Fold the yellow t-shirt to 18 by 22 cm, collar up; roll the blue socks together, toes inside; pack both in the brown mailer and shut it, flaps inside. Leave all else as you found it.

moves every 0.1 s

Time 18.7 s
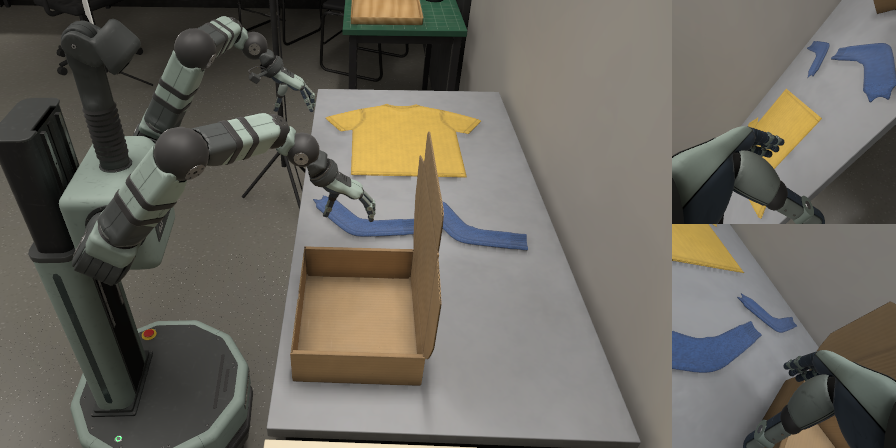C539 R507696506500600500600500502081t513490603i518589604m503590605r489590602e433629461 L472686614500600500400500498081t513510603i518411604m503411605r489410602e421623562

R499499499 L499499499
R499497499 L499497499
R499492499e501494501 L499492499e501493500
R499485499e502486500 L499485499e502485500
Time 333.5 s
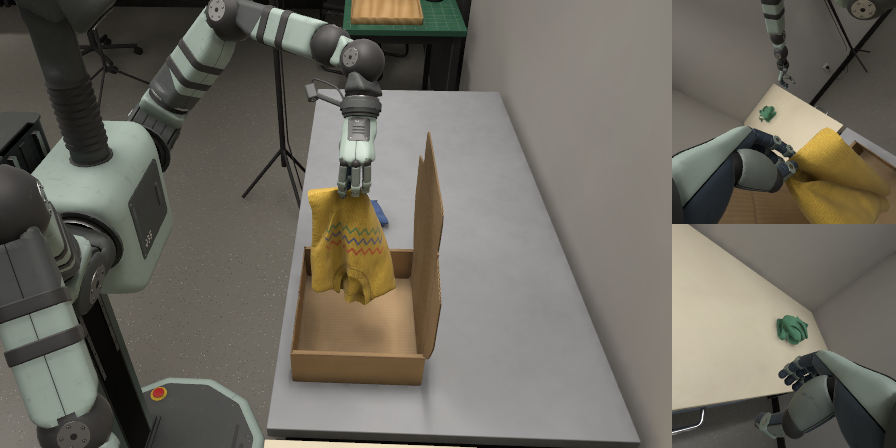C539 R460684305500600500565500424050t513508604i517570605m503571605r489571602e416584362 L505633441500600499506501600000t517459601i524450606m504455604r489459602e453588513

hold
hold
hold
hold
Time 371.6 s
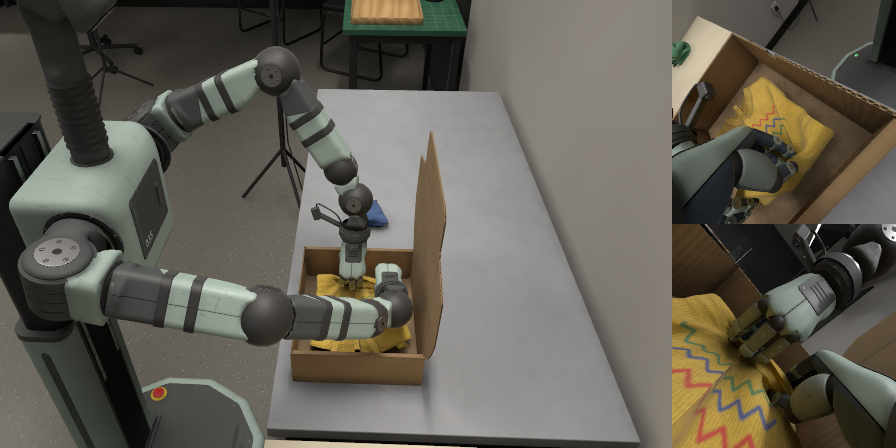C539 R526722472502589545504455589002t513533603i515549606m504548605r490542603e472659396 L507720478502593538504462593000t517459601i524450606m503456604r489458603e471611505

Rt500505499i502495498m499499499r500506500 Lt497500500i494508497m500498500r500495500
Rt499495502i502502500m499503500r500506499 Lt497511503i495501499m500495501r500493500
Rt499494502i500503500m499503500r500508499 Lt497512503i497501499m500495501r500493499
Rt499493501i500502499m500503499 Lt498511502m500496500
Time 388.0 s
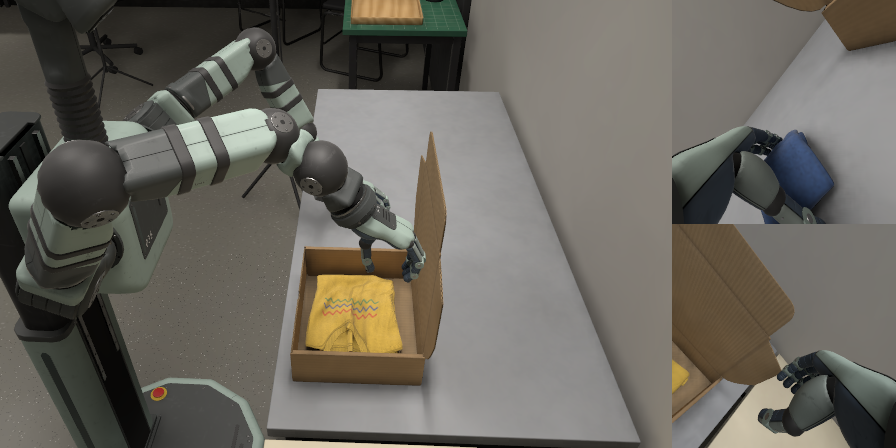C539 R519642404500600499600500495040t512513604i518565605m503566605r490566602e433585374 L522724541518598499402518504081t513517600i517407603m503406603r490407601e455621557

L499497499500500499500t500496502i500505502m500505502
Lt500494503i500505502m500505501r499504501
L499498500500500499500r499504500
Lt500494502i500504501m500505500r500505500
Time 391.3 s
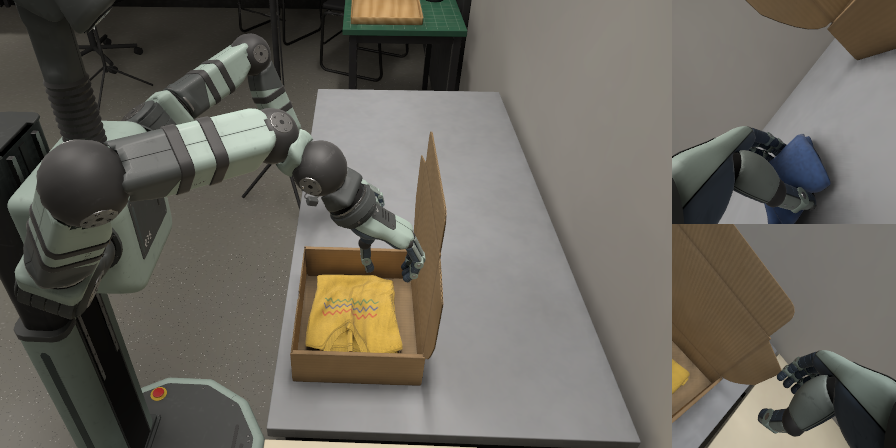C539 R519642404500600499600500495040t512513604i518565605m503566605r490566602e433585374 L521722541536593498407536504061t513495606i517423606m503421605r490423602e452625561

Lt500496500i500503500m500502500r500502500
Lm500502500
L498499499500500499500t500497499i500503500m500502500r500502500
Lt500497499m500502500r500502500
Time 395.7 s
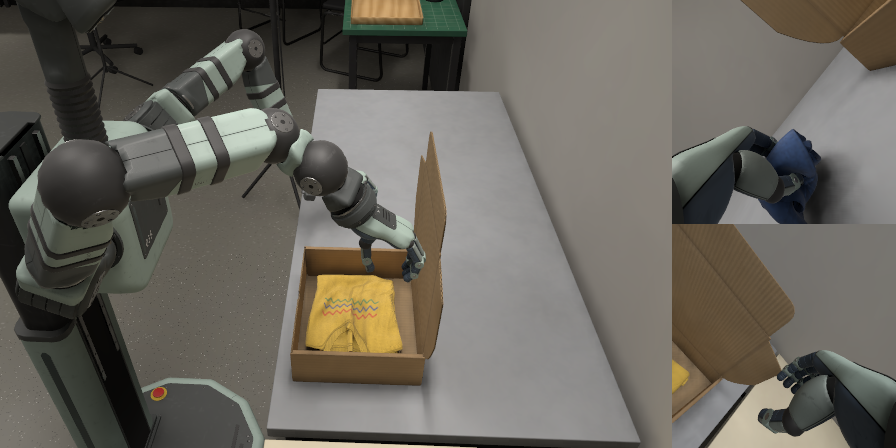C539 R519642404500600499600500496040t512513604i518565605m503566605r490566602e433584374 L521714542543590499410543504013t513473604i517447605m503448605r489451603e448624564

L497481497t500498500m500501500
L497482497t500498500e491488501
L497484497r500502500e492490501
L498490498
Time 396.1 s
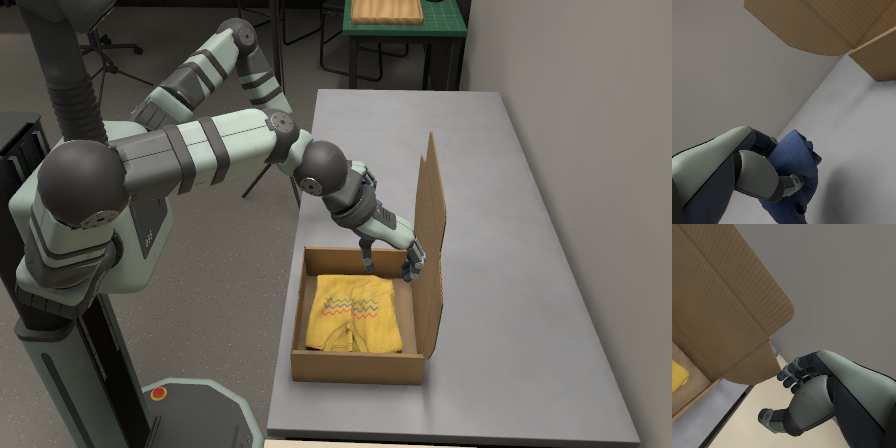C539 R519642404500600499600500496040t512513604i518565605m503566605r490566602e433584374 L520708541543590499410543504015t513475604i517447606m503448606r489452602e444618565

hold
L499499499t499498500
hold
hold
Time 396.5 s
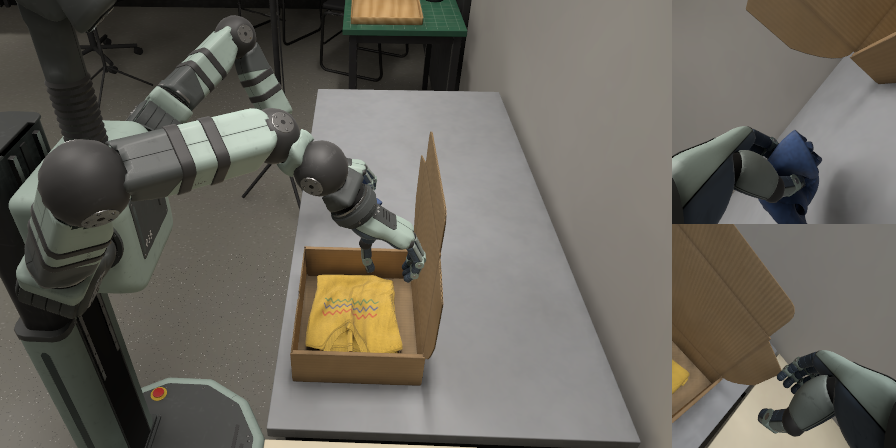C539 R519642404500600499600500496040t512513604i518565605m503566605r490566602e433584374 L520706541543590499410543504015t513475605i517447606m503448606r489453602e444617564

Lm500502499
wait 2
Lm500501500
hold
L499496497500500499500
L499493494r500498500
L500490492r501496500
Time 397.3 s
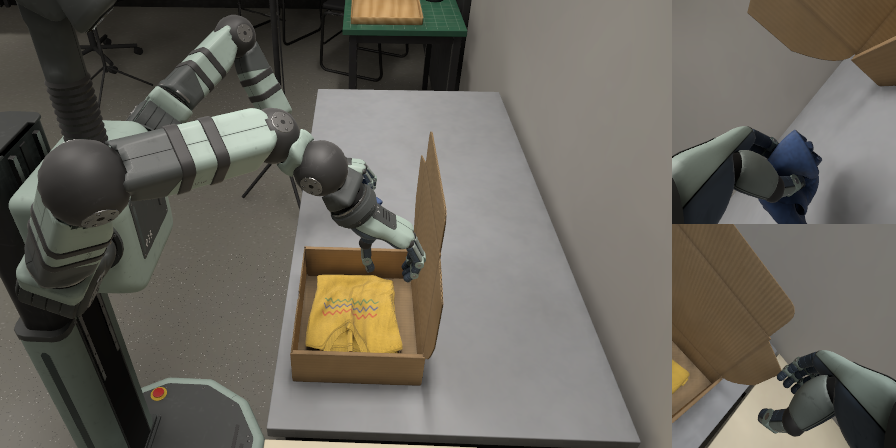C539 R519642404500600499600500496040t512513604i518565605m503566605r490566602e433584374 L520705540543590499410543504015t513475605i517447606m503448605r489453602e444616564

L501487490r501496500
L501485487499500499500t500497499r501497500
L500485485t500496499
L501484485500500499500i500503499
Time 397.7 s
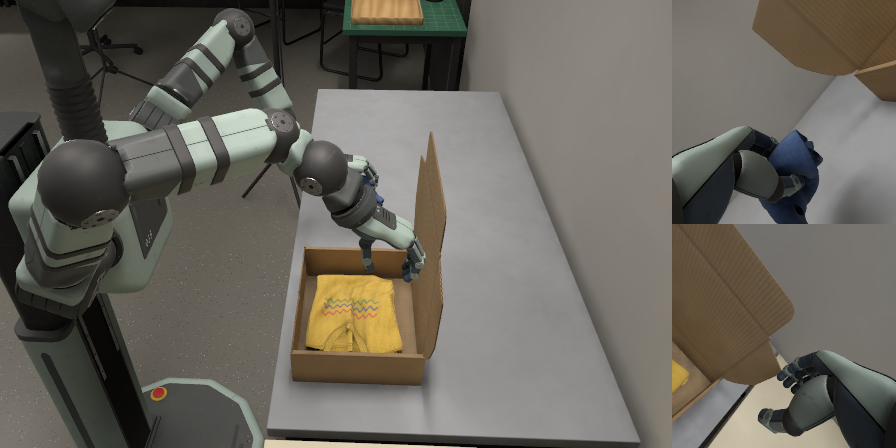C539 R519642404500600499600500495040t512513604i518565605m503566605r490566602e433584374 L521700535544590498410544504015t513475605i517447606m503448606r490448603e443612562

L501484483t500495499
L501486481500500499500
L501488478
L502491477500500498500t499495499i500503499
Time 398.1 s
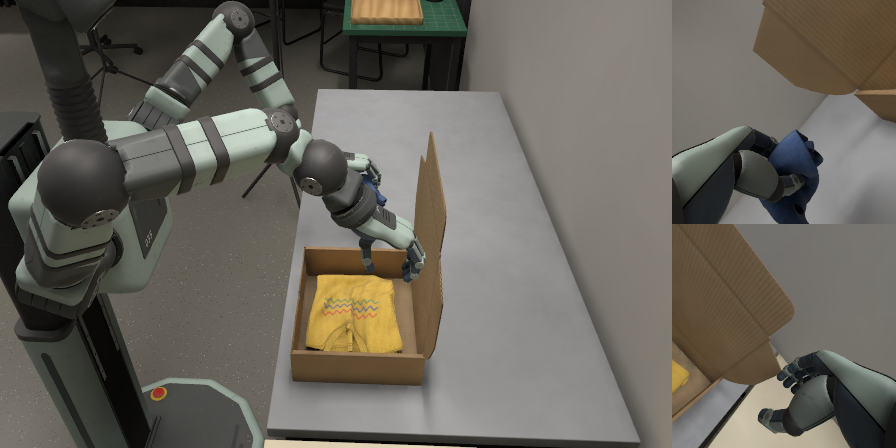C539 R519642404500600499600500495040t512513604i518565605m503566605r490566602e433584374 L521694528545589498411545504014t513474605i517448605m503448606r490448603e445606557

L502494475t499494499m500502499
L502496474500500499500
L502496471500500499500i500504499
L502496469500500498500
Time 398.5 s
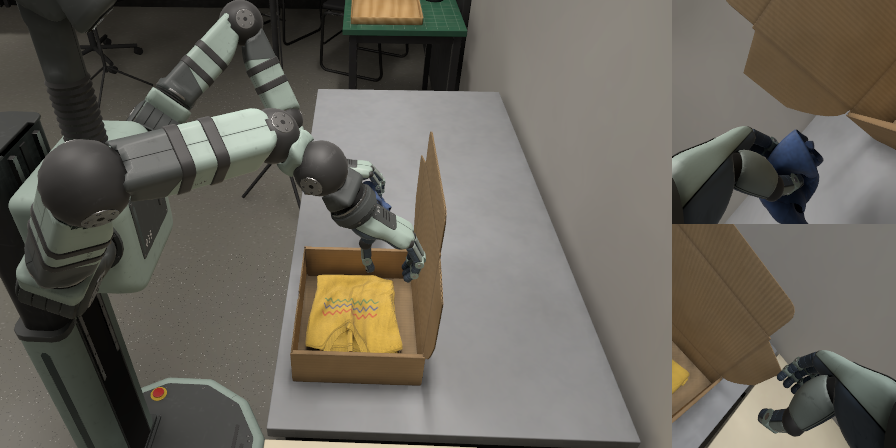C539 R519642404500600499600500495040t512513604i518565605m503566605r490566602e433584374 L523692515547588498412547504013t512473605i518448605m503448606r490448603e451604549

L502496468t500494499
L502496468500500499500m501503499
L503497467500500498500
L503498467500500498500t500494498
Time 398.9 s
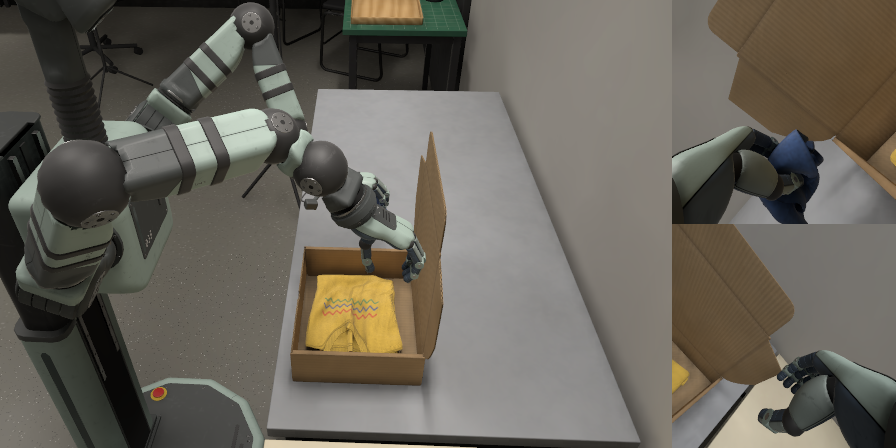C539 R519642404500600499600500495040t512513604i518565605m503566605r490566602e433584374 L524691503548587497413549504013t512473605i518448605m504448606r490448603e458602537

L503498467i500505499
L503498468500500498500m500503498e517508474
L503500468e517511473
L504502468500500498500m499504498
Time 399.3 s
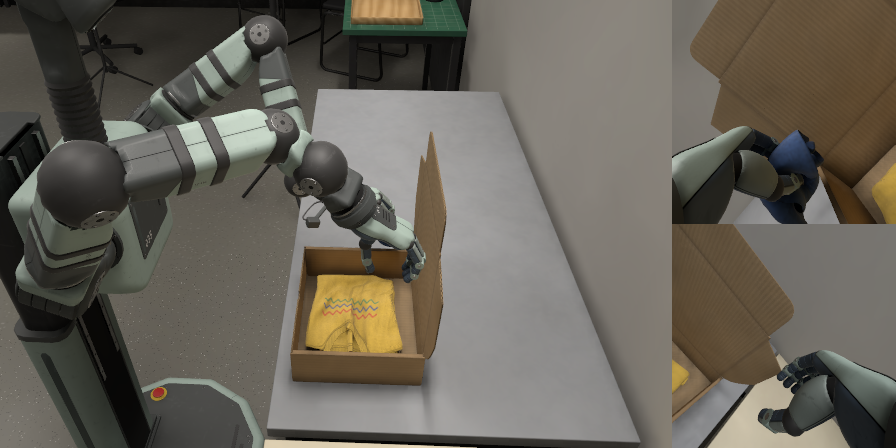C539 R519642404500600499600500495040t512513604i518565605m503566605r490566602e433584374 L526691486551586497414551504012t512473605i518448606m504448605r490448603e465605525

L505503467500500498500
L505505468500500498500t501493498
L504507470500500498500i500505498
L503508474
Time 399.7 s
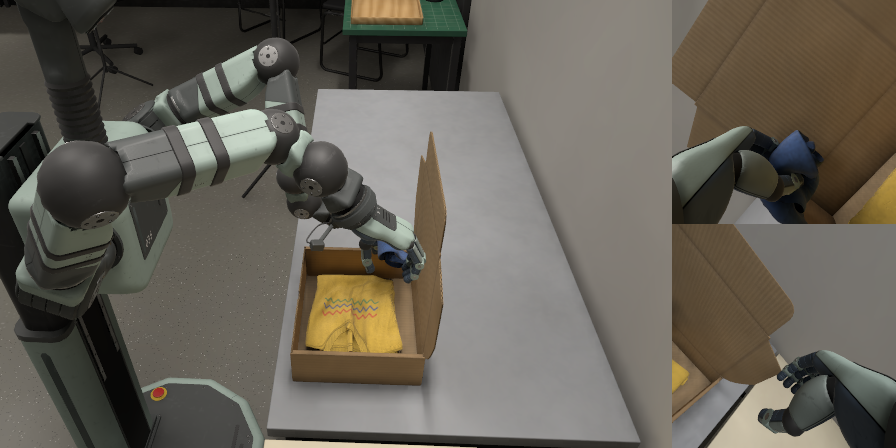C539 R519642404500600500600500495040t512513604i518565605m503566605r490566602e433584374 L528693472553585497415553504012t513473605i518449606m503449605r490448603e471611512

L503508478500500498500
L503508483t500493498
L503509487i499505498m501504499
L502512490500500499500
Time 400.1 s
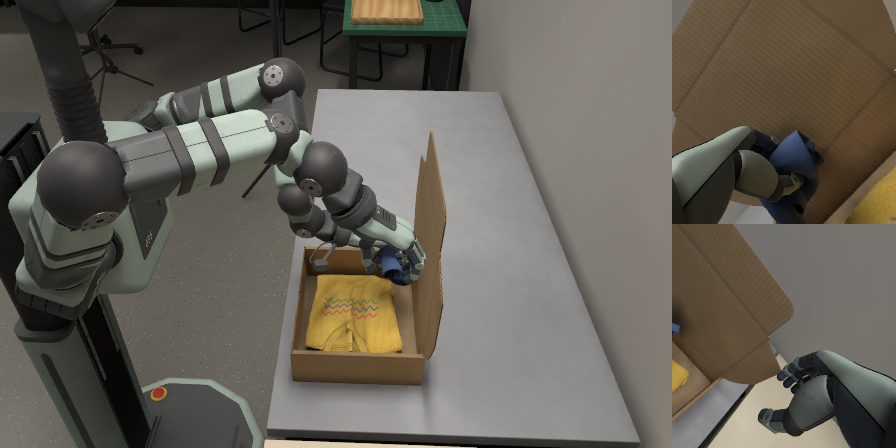C539 R519642404500600500600500496040t512513604i518565605m503566605r490566602e433584374 L530697464554584497416554504012t513473604i518449605m503449605r490448603e474617504

L502515492
L502516494t500492498
L501515496m500503499
L500513498i500505499
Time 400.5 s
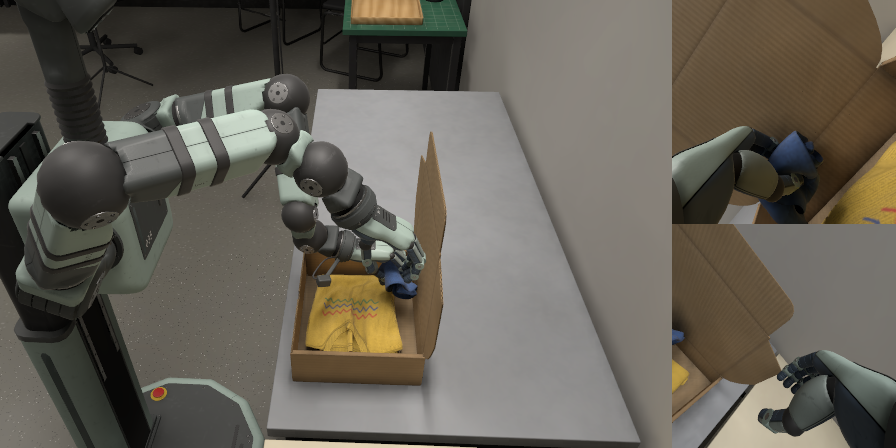C539 R519642404500600500600500496040t512513604i518565605m503566605r490566602e433584374 L532704461555584497416555504012t513473604i518449605m504449605r490448603e476623500

L500511499
L500508500
Lt500492498
hold
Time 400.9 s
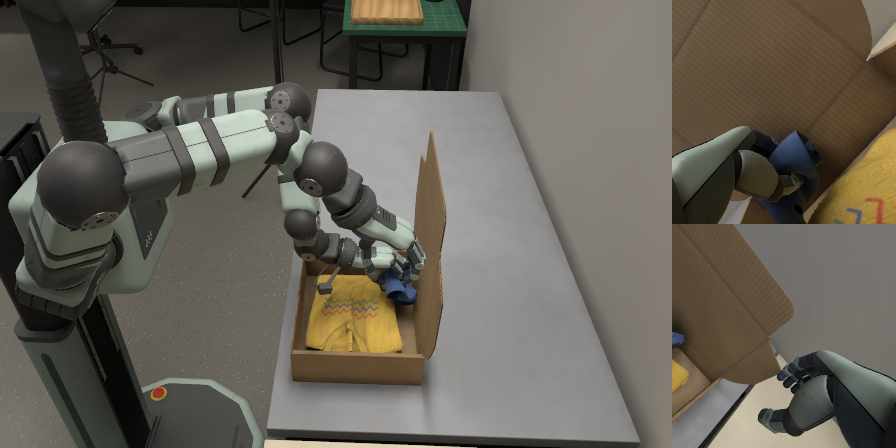C539 R519642404500600500600500496040t512513604i518565605m503566605r490566602e433584374 L532708460555584497416555504012t513473604i518449606m504449605r490448603e476626498

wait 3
L498499501t500491498
L498499502i499506498
hold
hold
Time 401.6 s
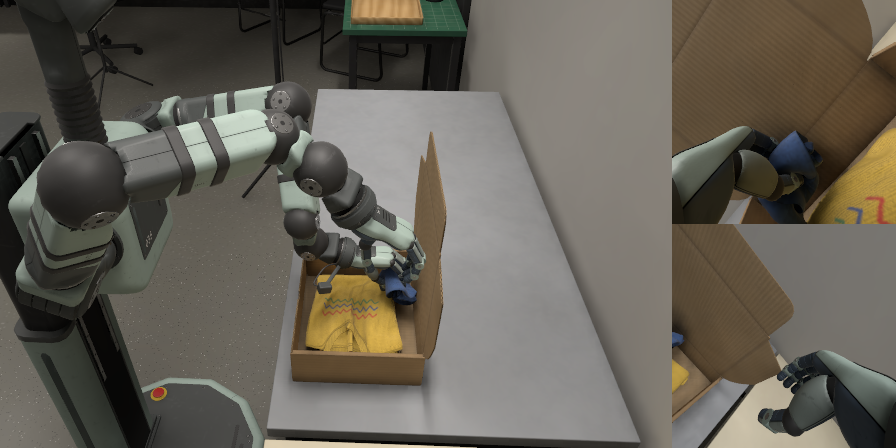C539 R519642404500600500600500496040t512513604i518565605m503566605r490566602e433584374 L532707461555584497416555504011t513473605i517448605m504449606r490448603e476626499

hold
L498501500501500500500i500506498m499503498
L498503500
L497505500
L497505501
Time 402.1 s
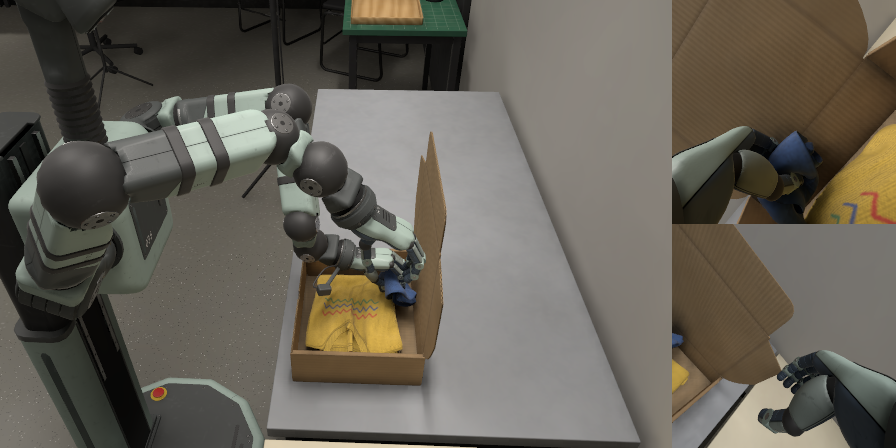C539 R519642404500600500600500496040t512513604i518565605m503566605r490566602e433584374 L532709460555584497416555504011t512473605i517449605m502449605r490448603e477627498

L496505501m501504499
L496505501
L495506501501500501500
L494507501501500502500i500506498
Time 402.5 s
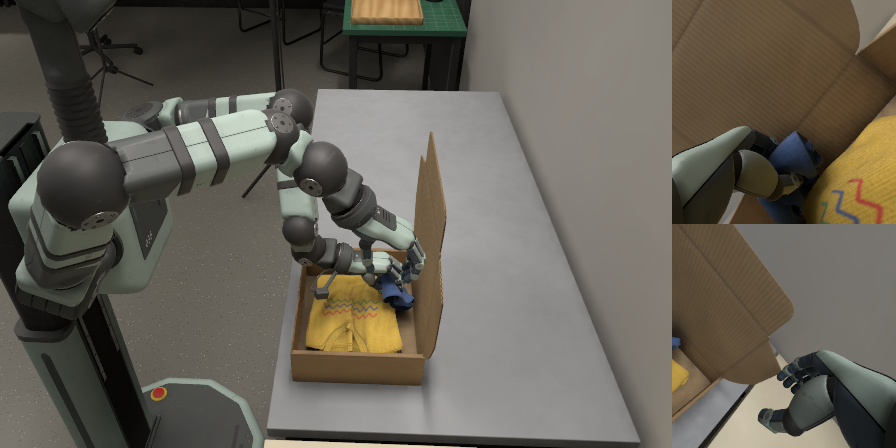C539 R519642404500600500600500496040t512513604i518565605m503566605r490566602e433584374 L530712461554584498416554504011t512473605i517449605m503449605r490448603e477629498

L494506501500500503500
L494506501500500503500
L495505501500500503500t500491497m501504498
L497505500500500504500
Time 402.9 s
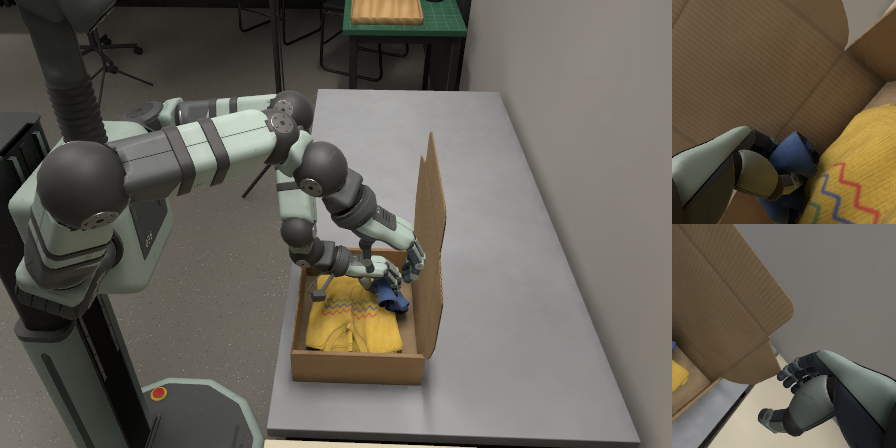C539 R519642404500600500600500496040t512513604i518565605m503566605r490566602e433584374 L528715461550587498414550505011t512473605i517449605m503449605r490448603e477630498

L499504501500500505500
L499504501500499506500i500506498
L499504501500500506500t501491497
L500503500500500505500
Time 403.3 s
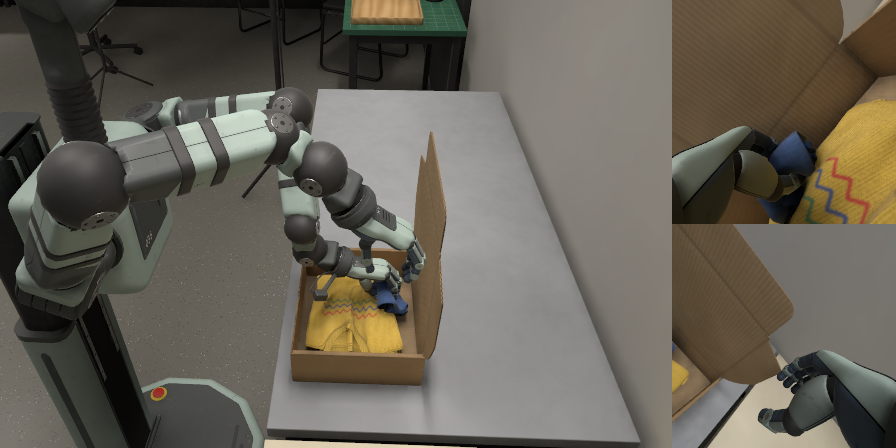C539 R519642404500600500600500496040t512513604i518565605m503566605r490566602e433584374 L528717461543590498410543504011t513473604i518449605m504449605r490448603e477628498

L500502500500500505500i500506498
L499501500500500504500
Lm499503499
hold
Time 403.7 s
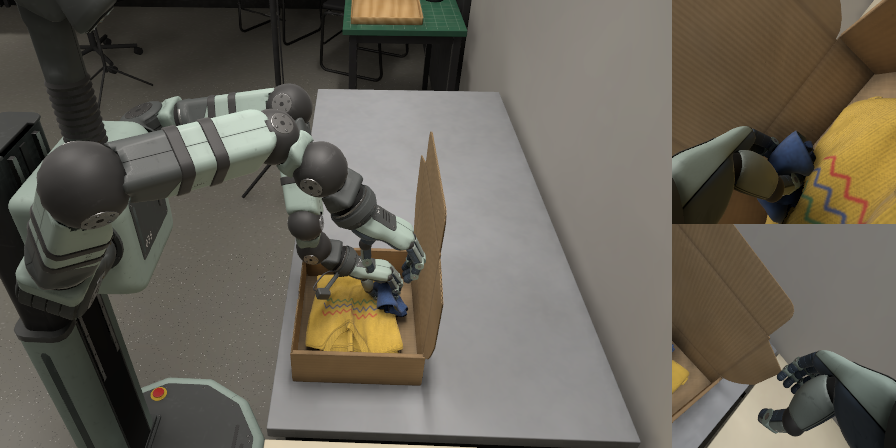C539 R519642404500600500600500496040t512513604i518565605m503566605r490566602e433584374 L528718461538593499408538504011t513473604i518449605m504449605r490448603e477627499

hold
hold
L499499500500500502500t500493498i500503499m500500499r499498500
L499499500500500504500
L499498501500500504500t500496498i500499499m501496500r500496500
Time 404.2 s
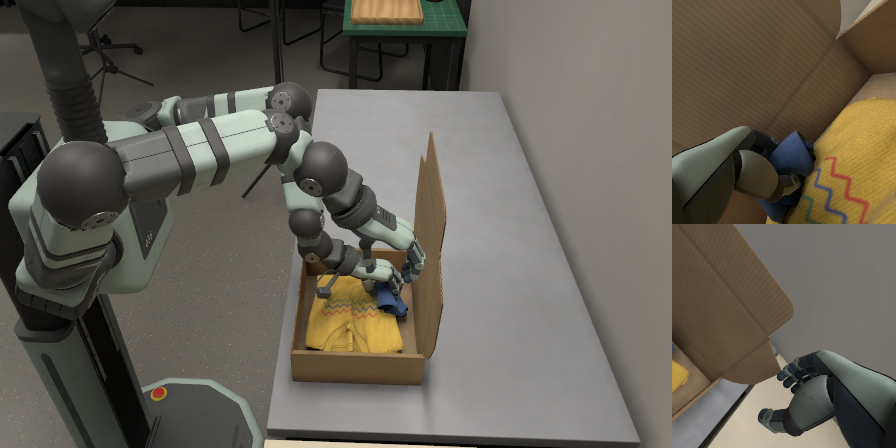C539 R519642404500600500600500496040t512513604i518565605m503566605r490566602e433584374 L528718461535594499406535504012t513473604i518449605m503448605r489447603e477626499

L498497501500500504500t500494498i499501499m501499500r500499499
L498497500500500504500t500499499i499498499m501496500r500497499
L499497500500500504500t500499499i499500499m500499500r500499500
L499497501500500503500t500503499i500496499m500495500r500496500
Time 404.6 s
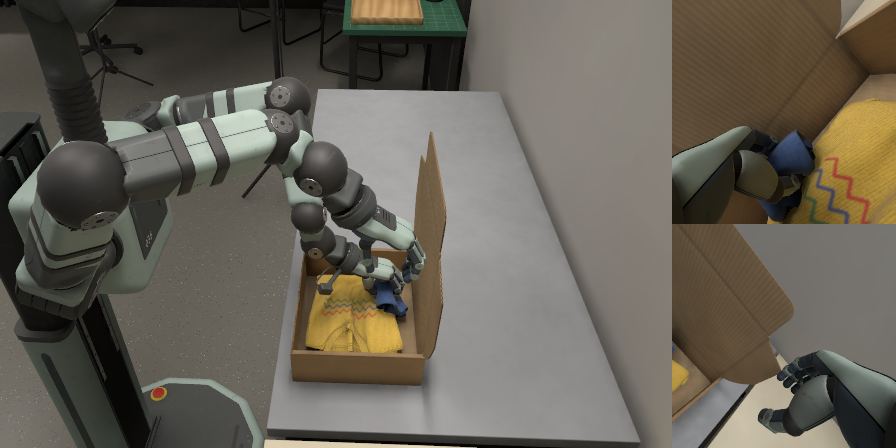C539 R519642404500600500600500496040t512513604i518565605m503566605r490566602e433584374 L528717461529596499405529505016t512473604i517445605m504444605r489444602e476624501

L499498501500500502500i500498500m500498500r500499500
L499498500t500506500i500494500m500494500r500496500
L499498500500500501500t500505500m500498500r500498500
L499498501500500501500t500509501i500493500m500496500r500495500
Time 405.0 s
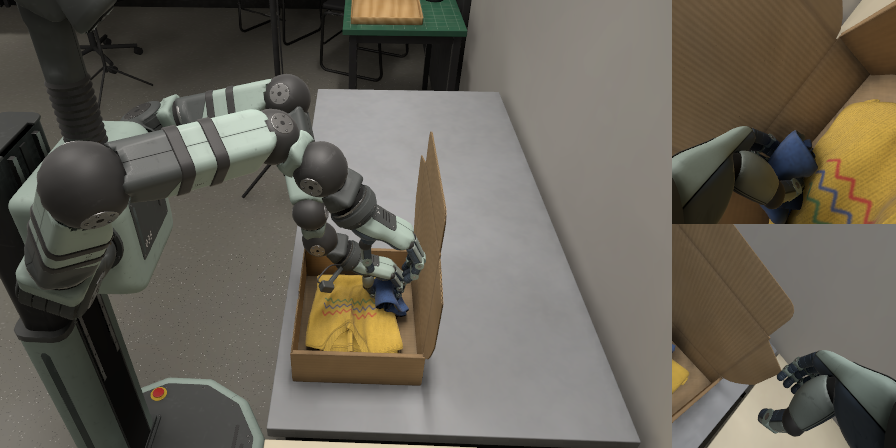C539 R519642404500600500600500496040t512513604i518565605m503566605r490566602e433584374 L528716461527596499404527505024t512477603i517441604m504440605r489441602e476623501

L499498501500500501500t500505501i500497501m500499500r500497500
L499498500500500502500t500507501i500496501m500495500r500494500
L499498500t500503501i500499501m500498501r500497500
L499498501500500501500t500505500i500496500m500495500r500495500
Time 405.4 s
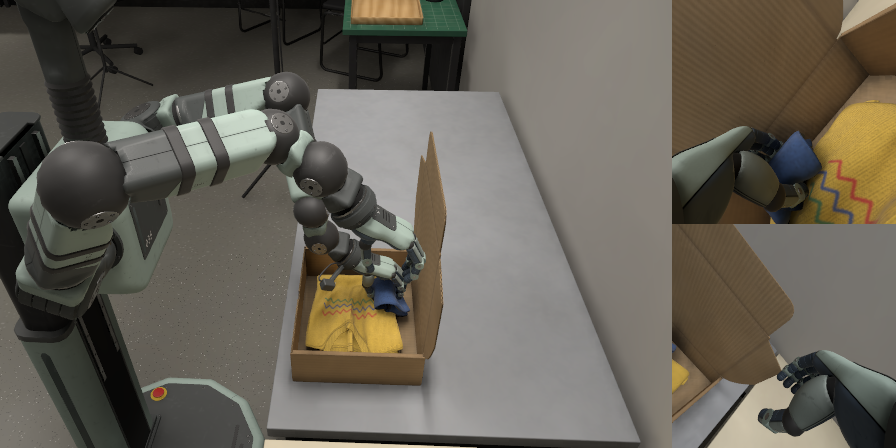C539 R519642404500600500600500496040t512513604i518565605m503566605r490566602e433584374 L527716461525597499403525505036t512485604i517436605m504436605r489436602e476622502

L498498501500500501500t500501500i500499500m500499500r500499500
L498497500500500501500t500504500i500496500m500496500r500496500
L498497500500500501500t501501500i500499500m500499500r500499500
L498496501t501505500i500496500m500496500r500496500
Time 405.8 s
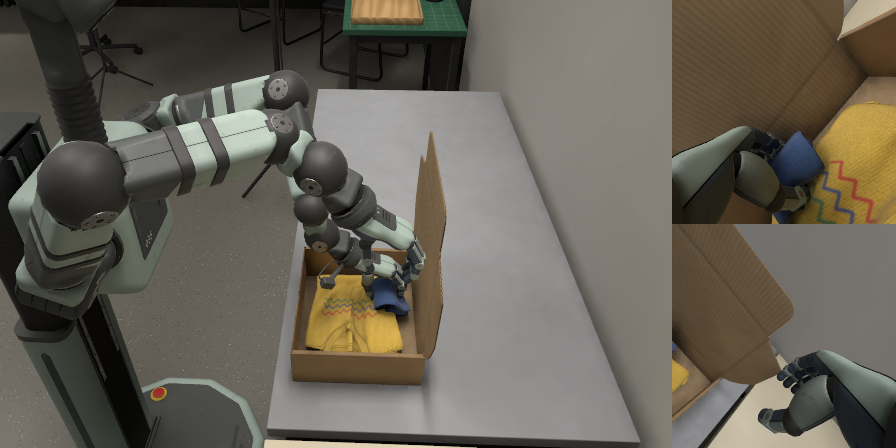C539 R519642404500600500600500496040t512513604i518565605m503566605r490566602e433584374 L527715461523597499403523505044t512489604i517432605m504432605r489432602e475621502

L498496501500500501500t500501500i500499500m500499500r500499500
L498496501t500504500i500496500m500496500r500496500
L498496500t500501500i500499500m500499500r500499500
L498497500500500501500t500504500i500496500m500496500r500496500
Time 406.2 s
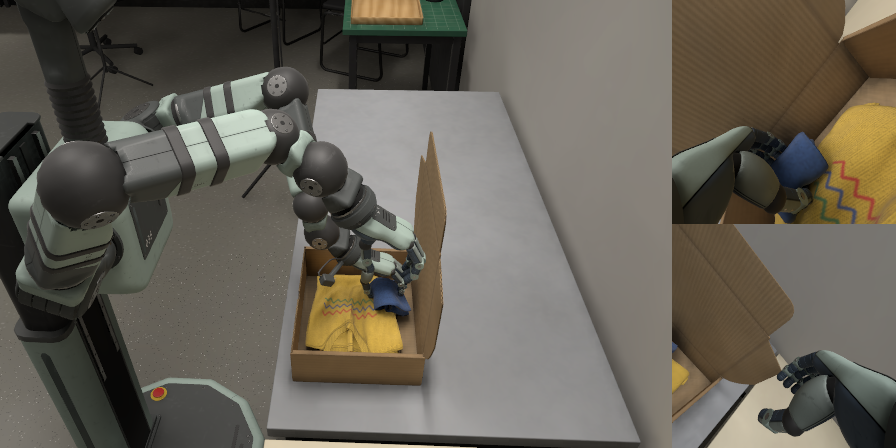C539 R519642404500600500600500496040t512513604i518565605m503566605r490566602e433584374 L527714461522597499403522505050t513492604i518429605m504429605r489429602e475620503

L498496500t500501500i500499500m500499500r500499500
L498491501t500505500i500496500m500496500r500496500
L498487501t500506500i500494500m500494500r500494500
L497483501t500506500
